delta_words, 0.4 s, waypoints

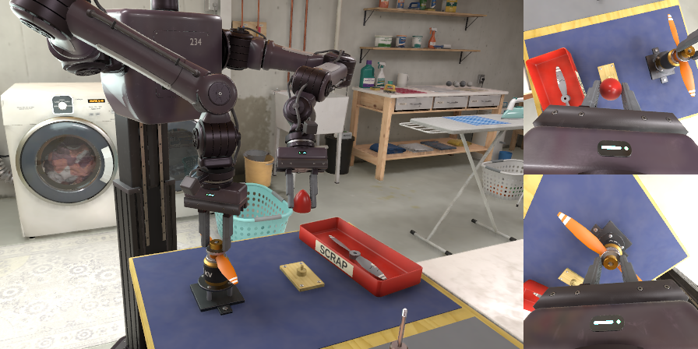R -78 382 735, 0 100 0, -95 0 31, 34. L 99 342 852, 3 86 -52, -100 0 -6, 38. Camera 1366, 1 31 95, 100 -3 0

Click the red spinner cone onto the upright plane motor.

R right 1 up 1 away 1 ccw 39 L right 0 close 10
